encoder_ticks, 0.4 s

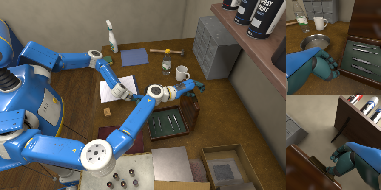R joints 80 43 -71 77 10 -45 82, 832 -84 300, 70 5 -71, 71 6 70, 27, tips 15 27 125, 21 69 126, 4 69 125. L joints 50 45 -66 108 24 -69 134, 597 53 29, 25 -57 -78, -76 -62 21, 13, tips 14 -32 123, 21 -59 125, 4 -62 124. Torso joints 653. Base. Camera 526 -545 892, 7 64 -76, 98 -17 -6
2958,2533,1245,2919,2162,1530,2984,27,15,27,125,21,69,126,4,69,125,2614,2558,1296,3273,2322,1268,3567,13,14,-32,123,21,-59,125,4,-62,124,653,0,0,2048

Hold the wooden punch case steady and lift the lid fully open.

2967,2488,1249,2808,2159,1602,2969,31,14,23,125,21,69,126,4,68,126,2615,2556,1296,3271,2322,1269,3566,1,15,-36,122,21,-57,124,4,-62,124,653,0,0,2048
